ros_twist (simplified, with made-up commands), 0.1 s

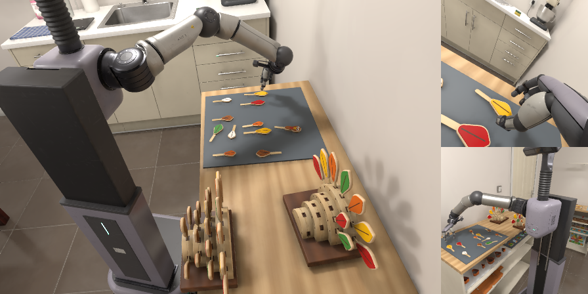R 466 -475 69, -6 34 -94, 99 15 -1, 27, tips 12 12 105, 13 67 105, 6 37 62, -9 34 55. Base. Camera -610 -623 712, 70 24 -67, 23 -97 -11

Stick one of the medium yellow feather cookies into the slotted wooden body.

twist: {linear: {x: -0.004, y: 0.001, z: 0.003}, angular: {x: 0.00, y: 0.00, z: 0.00}}
gripper: {position: 0.028}
thumb: {thumb_x: 0.000, thumb_y: 0.000, thumb_z: 0.000}
index: {index_x: 0.000, index_y: 0.000, index_z: 0.000}
middle: {middle_x: 0.000, middle_y: 0.000, middle_z: 0.000}
ring: {ring_x: 0.000, ring_y: 0.000, ring_z: 0.000}
cmd_vel: {linear: {x: 0.033, y: -0.005}, angular: {z: 0.00}}
